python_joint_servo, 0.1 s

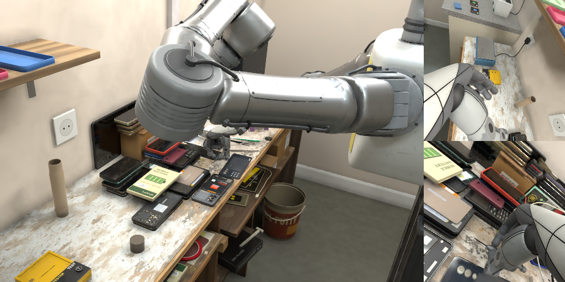R joints 39 42 -50 114 -156 83 -116, 552 -119 30, 0 0 -100, 100 1 0, 0, tips 18 40 122, 19 62 123, 7 48 72, -11 45 64. L joints 78 73 -48 135 -110 115 10, 516 261 390, 77 -22 -60, 8 -90 43, 64, tips 12 -12 134, 25 -93 135, 6 -90 135, -11 -91 131. Torso joints 713. Camera 81 967 710, 37 -81 -46, -90 -44 5
right.servo_j([0.678, 0.740, -0.871, 1.983, -2.716, 1.445, -2.030])
right.gripper.move(0.000)
right.move_thumb(0.018, 0.040, 0.122)
right.move_index(0.019, 0.062, 0.123)
right.move_middle(0.007, 0.048, 0.072)
right.move_ring(-0.011, 0.045, 0.064)
left.servo_j([1.367, 1.267, -0.829, 2.352, -1.927, 2.005, 0.178])
left.gripper.move(0.064)
left.move_thumb(0.012, -0.012, 0.134)
left.move_index(0.025, -0.093, 0.135)
left.move_middle(0.006, -0.090, 0.135)
left.move_ring(-0.011, -0.091, 0.131)
torso.move(0.713)

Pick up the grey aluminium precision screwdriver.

right.servo_j([0.719, 0.746, -0.878, 2.027, -2.711, 1.504, -2.053])
right.move_thumb(0.018, 0.046, 0.120)
right.move_index(0.020, 0.055, 0.120)
right.move_middle(0.007, 0.048, 0.070)
right.move_ring(-0.011, 0.046, 0.062)
left.servo_j([1.587, 1.117, -1.114, 2.193, -1.753, 2.022, 0.530])
left.gripper.move(0.046)
left.move_thumb(0.014, -0.022, 0.134)
left.move_index(0.025, -0.083, 0.135)
left.move_middle(0.006, -0.079, 0.135)
left.move_ring(-0.011, -0.080, 0.131)
torso.move(0.712)
